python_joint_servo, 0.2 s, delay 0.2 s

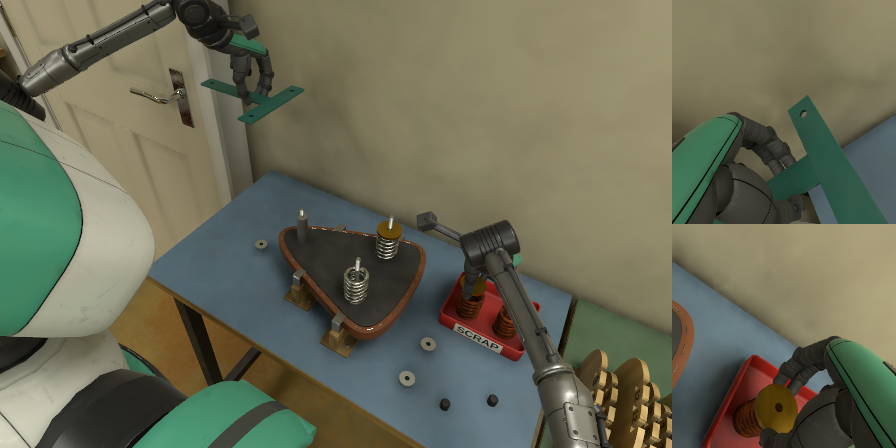R joints 83 60 -78 98 56 -63 47, 604 -279 897, -1 -1 -100, 100 -7 -1, 39, tips 15 19 124, 24 73 125, 6 73 125, -10 40 61, -21 39 55. L joints 109 47 -77 86 73 -82 37, 622 228 1117, 0 0 -100, -100 0 0, 24, tips 15 -28 124, 23 -67 125, 7 -67 125, -10 -43 56, -22 -42 51. Torso joints 224. Base. Camera 37 -315 1514, 63 37 -69, 53 -85 2
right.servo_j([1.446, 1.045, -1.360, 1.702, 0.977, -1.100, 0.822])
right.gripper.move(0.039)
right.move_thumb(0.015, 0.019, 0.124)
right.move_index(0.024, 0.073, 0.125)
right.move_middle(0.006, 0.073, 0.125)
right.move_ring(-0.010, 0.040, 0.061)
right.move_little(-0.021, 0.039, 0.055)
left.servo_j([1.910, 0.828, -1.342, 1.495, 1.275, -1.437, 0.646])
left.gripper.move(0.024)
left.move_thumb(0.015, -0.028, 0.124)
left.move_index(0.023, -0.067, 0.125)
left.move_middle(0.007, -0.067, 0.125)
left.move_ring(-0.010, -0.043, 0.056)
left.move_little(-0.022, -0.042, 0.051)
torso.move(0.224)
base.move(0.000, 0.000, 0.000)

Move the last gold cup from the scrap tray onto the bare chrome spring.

right.servo_j([1.524, 1.060, -1.289, 1.891, 1.052, -1.262, 0.834])
right.gripper.move(0.025)
right.move_thumb(0.016, 0.033, 0.121)
right.move_index(0.023, 0.065, 0.123)
right.move_middle(0.006, 0.066, 0.123)
right.move_ring(-0.010, 0.041, 0.057)
right.move_little(-0.021, 0.040, 0.053)
left.servo_j([1.912, 0.828, -1.341, 1.496, 1.276, -1.439, 0.646])
left.gripper.move(0.010)
left.move_thumb(0.017, -0.053, 0.115)
left.move_index(0.022, -0.054, 0.121)
left.move_middle(0.006, -0.055, 0.120)
left.move_little(-0.021, -0.041, 0.052)
